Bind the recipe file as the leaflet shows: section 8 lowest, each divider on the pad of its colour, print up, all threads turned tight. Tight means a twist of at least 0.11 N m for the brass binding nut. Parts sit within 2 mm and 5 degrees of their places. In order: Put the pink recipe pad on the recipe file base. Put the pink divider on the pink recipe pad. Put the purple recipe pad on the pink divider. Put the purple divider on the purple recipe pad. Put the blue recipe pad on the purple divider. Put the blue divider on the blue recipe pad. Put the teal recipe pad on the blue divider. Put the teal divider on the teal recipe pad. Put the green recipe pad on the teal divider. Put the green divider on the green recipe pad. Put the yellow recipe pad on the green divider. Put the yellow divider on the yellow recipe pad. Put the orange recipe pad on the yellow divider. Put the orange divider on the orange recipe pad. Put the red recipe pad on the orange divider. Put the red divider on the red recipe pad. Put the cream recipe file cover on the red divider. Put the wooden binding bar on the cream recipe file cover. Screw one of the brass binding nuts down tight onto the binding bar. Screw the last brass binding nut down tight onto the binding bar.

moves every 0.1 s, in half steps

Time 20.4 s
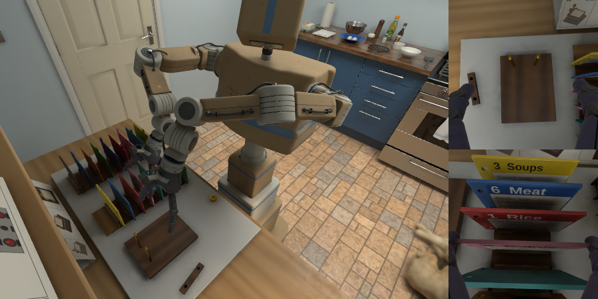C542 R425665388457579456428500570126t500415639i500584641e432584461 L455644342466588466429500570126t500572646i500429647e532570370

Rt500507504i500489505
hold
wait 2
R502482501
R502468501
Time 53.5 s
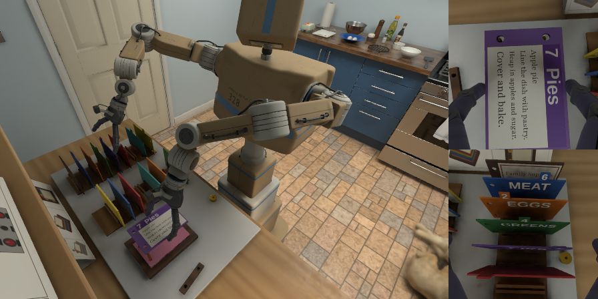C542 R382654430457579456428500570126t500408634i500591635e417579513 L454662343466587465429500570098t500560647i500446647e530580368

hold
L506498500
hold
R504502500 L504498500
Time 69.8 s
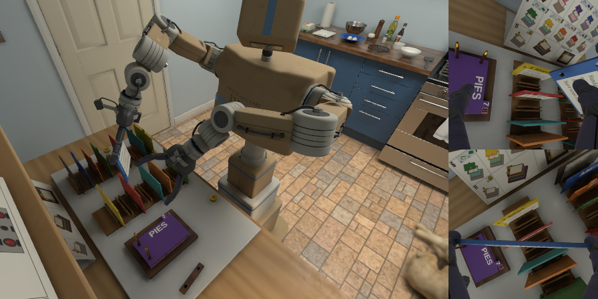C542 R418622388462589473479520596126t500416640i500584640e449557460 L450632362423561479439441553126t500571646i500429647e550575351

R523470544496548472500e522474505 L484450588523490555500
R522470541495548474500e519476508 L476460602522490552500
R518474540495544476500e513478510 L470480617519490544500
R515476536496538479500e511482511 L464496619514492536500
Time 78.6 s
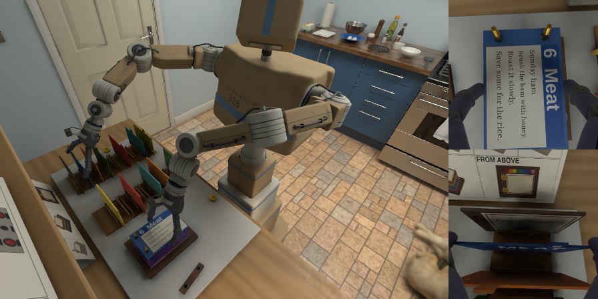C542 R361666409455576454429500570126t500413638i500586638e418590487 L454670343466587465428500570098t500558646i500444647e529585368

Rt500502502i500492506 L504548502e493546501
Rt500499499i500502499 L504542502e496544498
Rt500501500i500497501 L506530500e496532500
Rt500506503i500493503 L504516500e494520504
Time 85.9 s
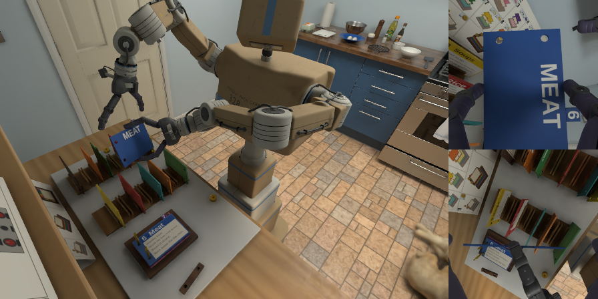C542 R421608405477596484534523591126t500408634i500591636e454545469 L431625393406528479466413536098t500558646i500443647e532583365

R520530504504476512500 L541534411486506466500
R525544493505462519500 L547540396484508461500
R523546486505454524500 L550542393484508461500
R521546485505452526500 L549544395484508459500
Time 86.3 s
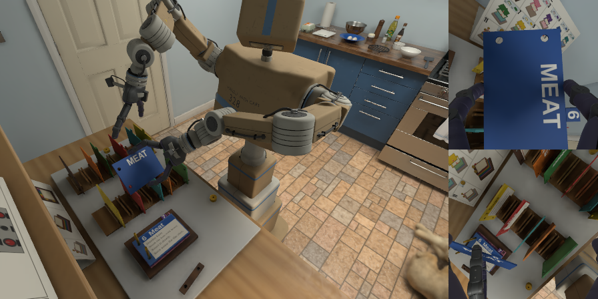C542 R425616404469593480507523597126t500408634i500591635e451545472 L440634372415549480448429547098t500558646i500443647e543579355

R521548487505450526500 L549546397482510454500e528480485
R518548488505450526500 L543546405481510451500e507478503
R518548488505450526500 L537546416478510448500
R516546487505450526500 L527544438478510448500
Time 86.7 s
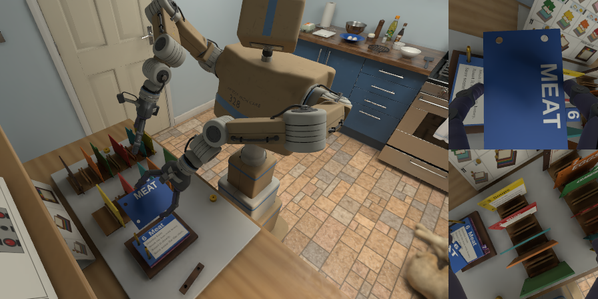C542 R428627400461587471468516593126t500408634i500591635e449546472 L450645351435573477432458560098t500558646i500444647e545575355

R515546489505452526500 L522538457478510448500
R515546491504458523500 L515532474479510450500
R514548493502464520500 L511530483481508456500
R511550494502472516500e479536478 L507528492488504471500
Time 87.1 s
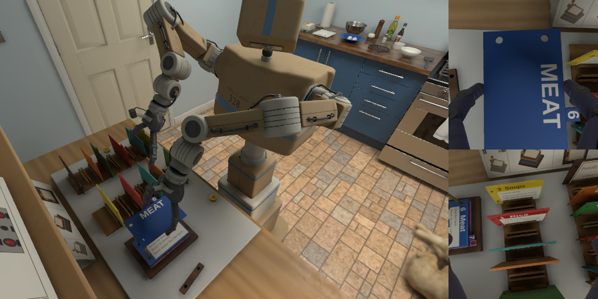C542 R431637397457581461438505578126t500408634i500591635e448550468 L454654343462587469428493569098t500558646i500444647e533575367

R509552495502478512500e468548478 L505524498493502486500
R506552496501486507500e469550481 L504522500
R505552498500492504500e478546480 L504520502
R504548502499496502500 L504518502
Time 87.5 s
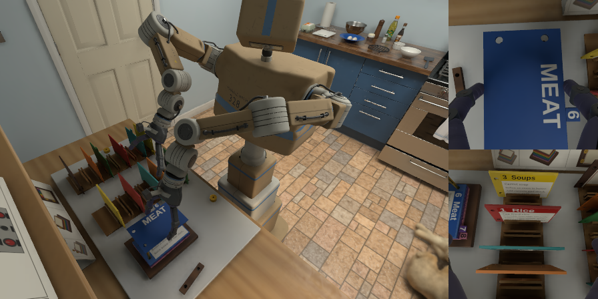C542 R432649396457579457429500571126t500408634i500591635e443559464 L454659343468589467428500570098t500558646i500444647e529579370

R504538502 L504514502
R504520502
R504506502 L504500502
hold
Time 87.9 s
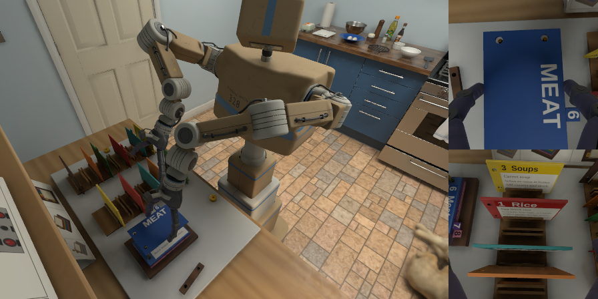C542 R432654396457579456429500570126t500408634i500591635e442563462 L454662342467589467428500570098t500558646i500444647e529580370

hold
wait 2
R501496503
R499494502
hold
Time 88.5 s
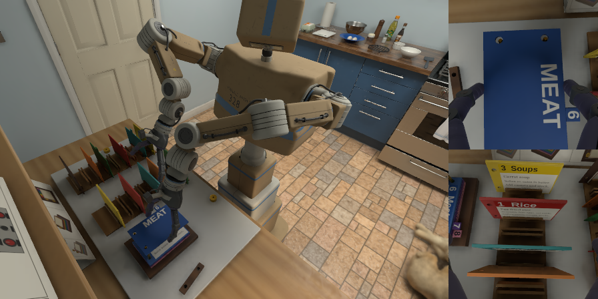C542 R432654396457579456429500570126t500408634i500591635e442563462 L454662342467589467428500570098t500558646i500444647e529581370

hold
R504498502
hold
R504504502 L503498503498500499500
R502516501 L503500503499500497500
R502528501 L501504503
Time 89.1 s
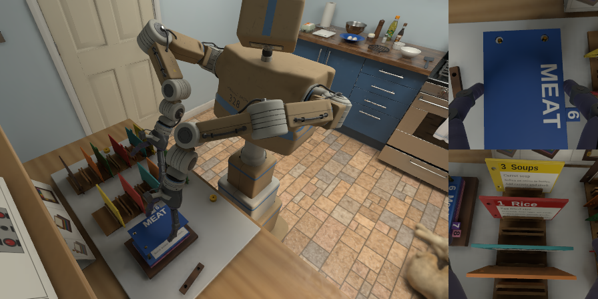C542 R432656396457579456429500570126t500408634i500591635e442564461 L454662343468589466428501570098t500558646i500444647e528581370

R504538502e483542489 L502510501
R503540503e480548490 L504512502
R501534503 L504514502
R502520501499498502500 L503510503
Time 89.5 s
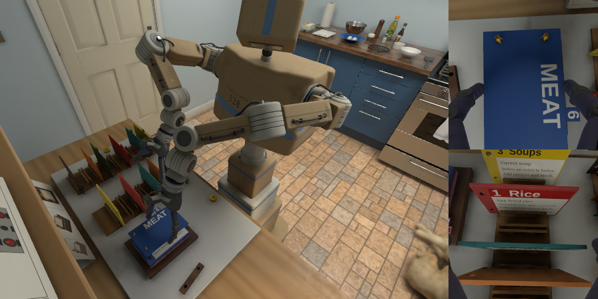C542 R432664396457579456429500570126t500408634i500591635e439572459 L454665343469589466428501570098t500558646i500444647e528583371

hold
hold
hold
Rt500510508i500489508 L504510502
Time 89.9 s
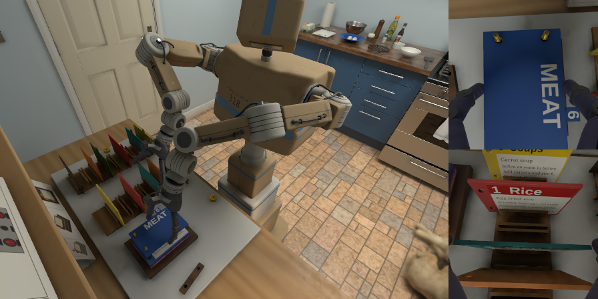C542 R432665396457579456428500570126t500408634i500591635e439573459 L454666343469589466428501570098t500558646i500444647e528583371

L504526502498500499500
Rt500501500i500498501 L504540502e493540501
Rt500502500i500494503 L504544502e494548498
Rt500506502i500488505 L504540500e494542498
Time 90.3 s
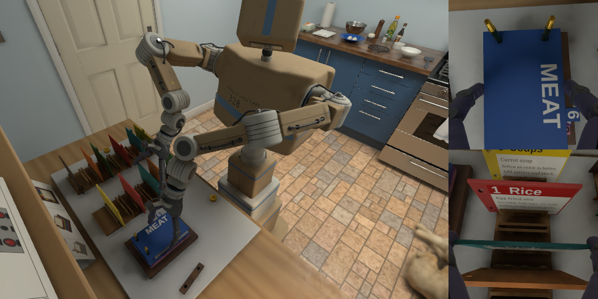C542 R432665396457579456428500570126t500413638i500586639e439572459 L454674343469589466428502570098t500558646i500444647e527590371

Rt500507504 L504528502e494530504
L503512503
Rt500506503 L506502502
hold
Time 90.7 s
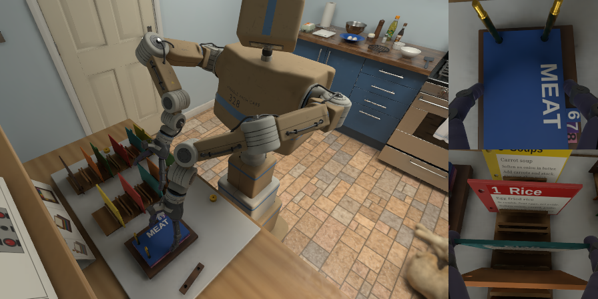C542 R432665396457579456428500569126t500415639i500584640e439572458 L454678343469589466428502570098t500558646i500444647e526593371

L504498502
hold
hold
R501484503 Lt500495501i500507501
R501468503 L504496502t500498500i500502500
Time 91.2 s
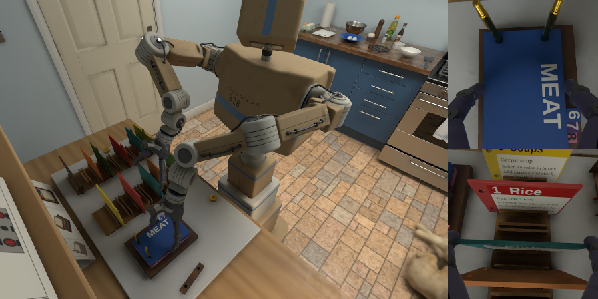C542 R432665396457579456428500570126t500415639i500584640e439572459 L454678343469589466428502570098t500558646i500444647e526593371

R502458501 Lt500501500i500499500
R504450502 L504492502t500503500i500497500
R502436501 L504474502t500505500i500495500
R502422501 L504448502t500510501i500487500
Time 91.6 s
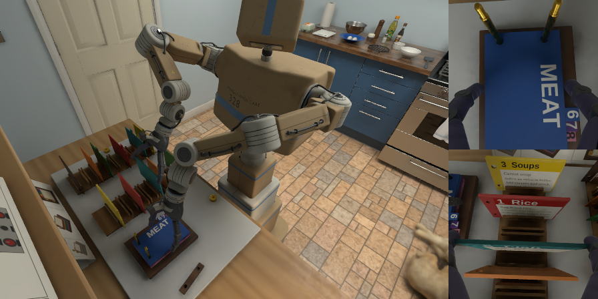C542 R432654396457578455428500569126t500415639i500584640e440565462 L454676343469589466428502570104t500561646i500440647e527592370

R502406501503502499500 L505416504501498503500t500508501
R504396502501504498500 L503390508503498508500t500507500
R498402504497518490500 L503384525511496522500
R496418505497534481500 L501390541517492537500
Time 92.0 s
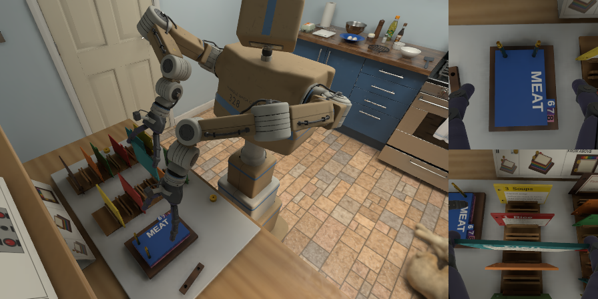C542 R431635396457580457432503573126t500415639i500584640e442554469 L454656345462587468427494568126t500571646i500429647e532578366

R492442503496542477500t500506503i500492503 L497408550520490547500
R491462505495546476500 L495424554523490550500
R489468506495548474500 L496430559524490553500
R491468507495548474500e518496488 L495434561524490553500
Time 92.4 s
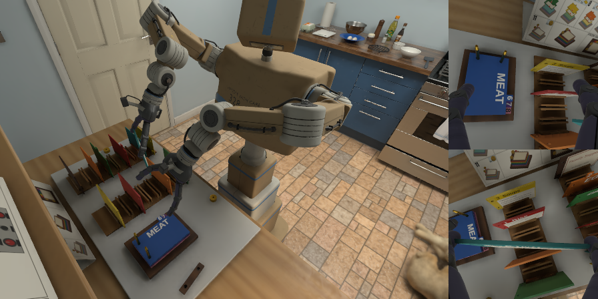C542 R429625397460586468461515591126t500416639i500584640e445551470 L452638357435572476431459560126t500572646i500429647e546573355

R491470507495548474500e524488488 L493436564523490555500
R490470509495548476500e522490488 L491440570524490553500
R488468508495548476500e519496486 L482450586522490552500
R488470508495546476500e519498484 L475464604523490550500
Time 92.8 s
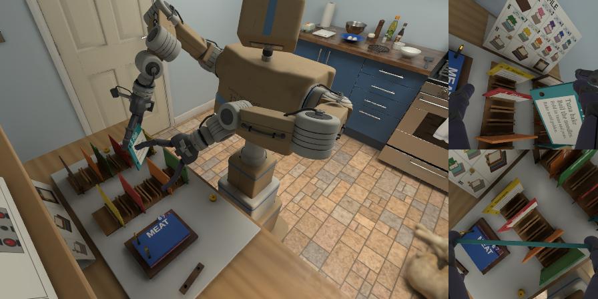C542 R427619399468592478500523597126t500416639i500584640e449549468 L449625372414546480450426545126t500572646i500429647e550576351

R488472508494542478500e518500483 L469482615519490542500
R490476509495538481500e517500485 L464496619514492536500
R494482509497528486500e514500486 L460498598509496525500
R498486506497518490500e511500489 L459494568506498517500
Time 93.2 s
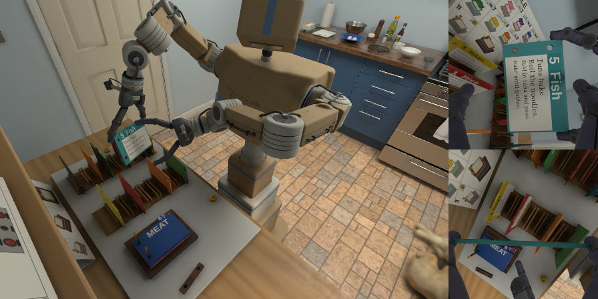C542 R425615400476596483529524593126t500416639i500584640e452548466 L440622394406525479469411534126t500572646i500429647e535585361

L461494532503498510500
L466498510
R504496500500500500500 L470500499
L476502495
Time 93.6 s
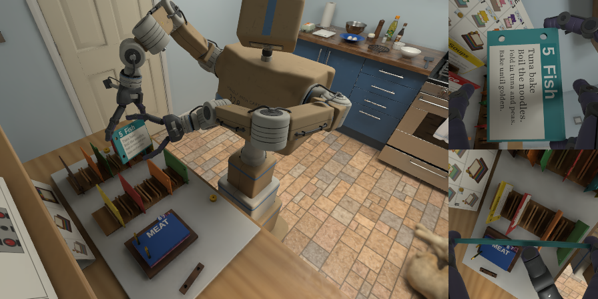C542 R425614400478596483533524591126t500416639i500584640e453548466 L432622397405521478472410533126t500572646i500429647e530585367

L488500497
hold
hold
hold
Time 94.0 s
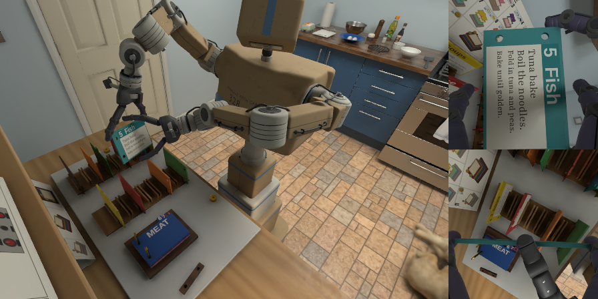C542 R425614400478596483533523591126t500416639i500584640e453548466 L430623397405521478472410533126t500572646i500429647e530584367

hold
hold
R503498503
R503500503
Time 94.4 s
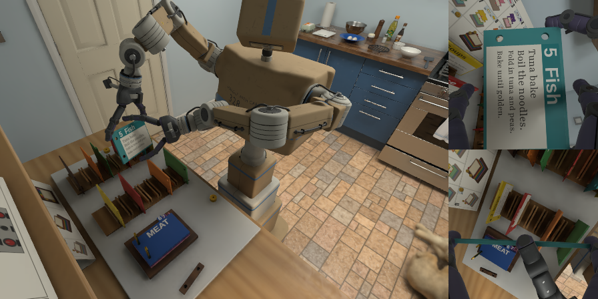C542 R425614400478596483533523591126t500416639i500584640e453548466 L430623397405521478472410533126t500572646i500429647e530584367

hold
hold
hold
L504496502501500503500t500488500i500511500
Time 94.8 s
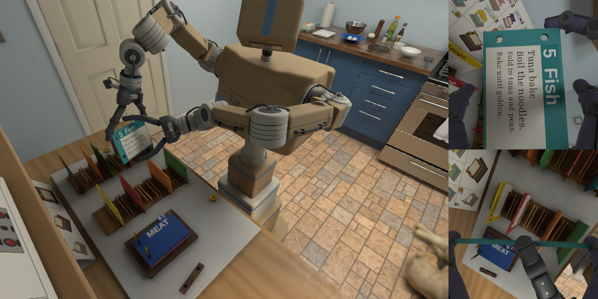C542 R425614400478596483533523591126t500416639i500584640e453548466 L430623397405521478472410533125t500571646i500429647e530584367

L504496500503502503500
L504496500501502503500t500490499i500511499
Lt500502500i500501500
Lt500498501i500506501
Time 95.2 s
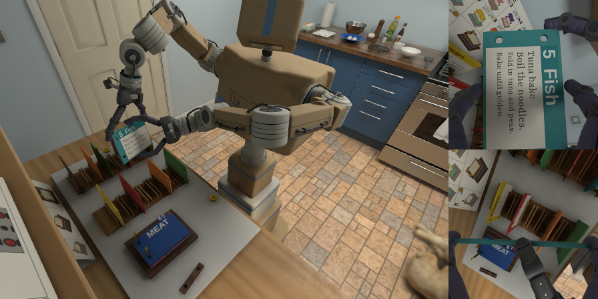C542 R425614400478596483533523591126t500416639i500584640e453548466 L430622397404520479474409532105t500562646i500440647e530583367

Lt500501500i500502500
Lt500497499
Lt500501500
Lt500497501i500506501
Lt500496501i500508501
Lt500494500i500510501
hold
Lt500495500
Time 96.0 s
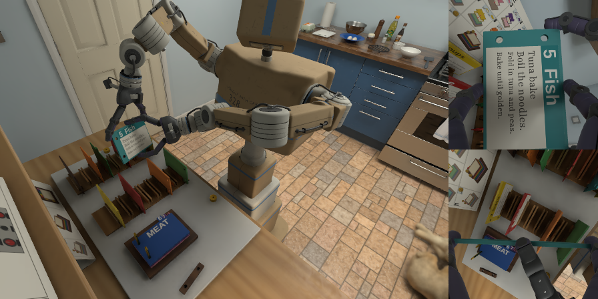C542 R425614400478596483533523591126t500416639i500584640e453548466 L430622397404520479474409532098t500558646i500443647e530583367

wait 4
L503496503
Li500508500
Lt500496500
Li500507501
Lt500498501i500506501
Rt500503501i500496502 Lt500496501i500509501
R503496503t500499500i500500501 Li500510501
Rt500497498i500502498 Lt500494500i500511501
R503494503t500496498i500503498
Rt500498498i500502498
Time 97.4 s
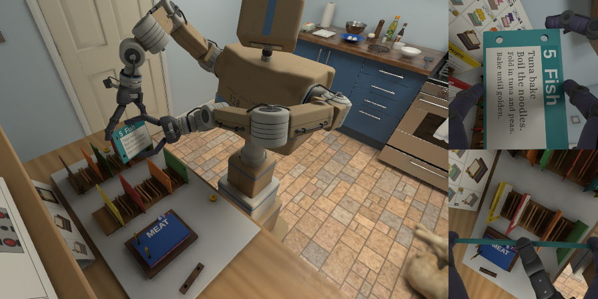C542 R425614400478596483533524591126t500413638i500587638e453548466 L430622397404520479474409532098t500558646i500444647e530583367

hold
R500486504t500498498i500502499
R495468511t500497498i500502499
R495464522t500497498i500503498 L506502490497500497500
